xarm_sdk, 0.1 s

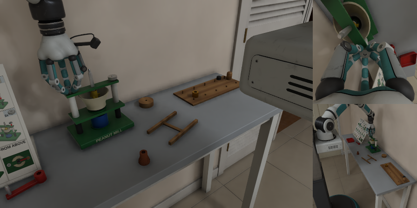R 612 364 1033, 0 0 -100, -17 98 0, 24, tips 0 -20 145, 19 -7 146, 13 15 145, -11 16 145, -19 -6 146. Base. Camera -6 458 1288, 74 -46 -49, -55 -83 -4
arm.set_servo_cartesian([612.3, 363.6, 1033.2, -179.8, -0.2, -170.0])
arm.set_gripper_position(126)
arm.move_thumb(0.0, -19.5, 145.0)
arm.move_index(18.7, -6.6, 145.5)
arm.move_middle(13.4, 15.4, 145.3)
arm.move_ring(-11.0, 16.0, 145.3)
arm.move_little(-18.9, -6.1, 145.7)
base.move(0.0, 0.0, 0.0)

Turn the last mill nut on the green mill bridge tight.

arm.set_servo_cartesian([613.1, 363.9, 1033.9, -179.7, -0.2, -196.5])
arm.set_gripper_position(48)
arm.move_thumb(0.0, -11.7, 140.8)
arm.move_index(6.5, -2.5, 139.4)
arm.move_middle(3.3, 6.5, 139.2)
arm.move_ring(-3.2, 5.0, 138.1)
arm.move_little(-5.4, -1.8, 138.4)
base.move(0.1, 0.1, 0.0)
